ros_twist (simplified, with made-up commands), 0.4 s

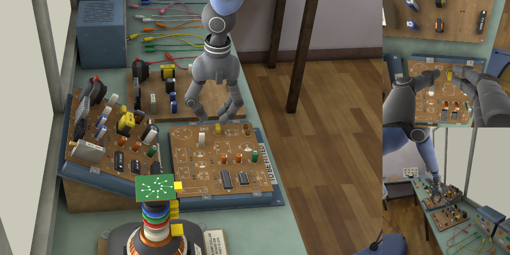R 705 -17 843, 0 0 -100, -96 -28 0, 25, tips 0 -25 176, 15 23 177, -15 23 178. Base. Camera 623 947 1591, 11 -76 -64, -99 -16 3

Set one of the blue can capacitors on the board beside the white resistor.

twist: {linear: {x: 0.174, y: -0.161, z: 0.000}, angular: {x: 0.00, y: -0.01, z: 0.77}}
gripper: {position: 0.025}
thumb: {thumb_x: 0.000, thumb_y: 0.001, thumb_z: 0.003}
index: {index_x: 0.000, index_y: 0.001, index_z: 0.003}
middle: {middle_x: 0.000, middle_y: 0.000, middle_z: 0.000}
cmd_vel: {linear: {x: 0.000, y: 0.000}, angular: {z: 0.000}}
